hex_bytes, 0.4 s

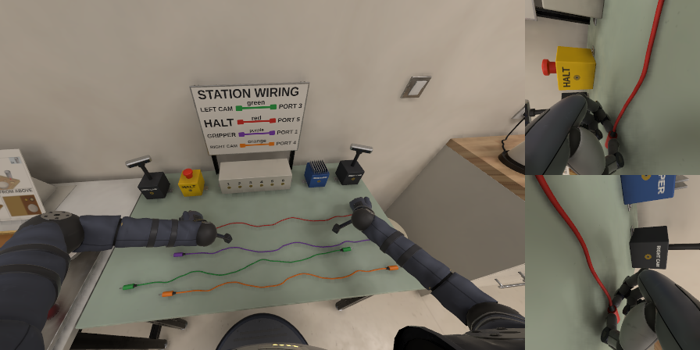R 438 660 412, 67 74 7, -9 -1 100, 2, tips 18 34 106, 18 59 108, 6 44 67, -10 40 60, -21 40 54. L -306 660 341, -67 74 -6, 10 0 -99, 2, tips 17 -34 106, 18 -58 108, 6 -44 68, -10 -40 61, -21 -39 55. Base. Camera 661, 0 71 70, 100 0 0

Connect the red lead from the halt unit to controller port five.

7E27FB7D9800800800FFF8008008008008008008008007E880180C7EB7FA8107F17DE7F87E1800800800FFF8008008008008008008017FF7C38028027DD7F37F27DE800800800
